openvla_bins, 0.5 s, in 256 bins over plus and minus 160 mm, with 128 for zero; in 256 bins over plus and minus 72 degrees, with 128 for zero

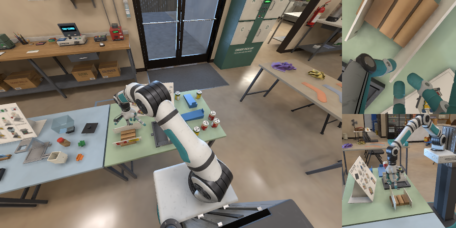R -309 59 904, 0 63 78, 5 -77 63, 25, tips 0 -20 147, 113 -37 129, 12 17 147, -12 17 147, -111 -36 131. Base. Camera 879, 0 -63 -77

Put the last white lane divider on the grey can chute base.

85 142 147 129 111 107 40 128 128 128 128 128 128 128 128 128 128 128 128 128 128 128 128 128 128
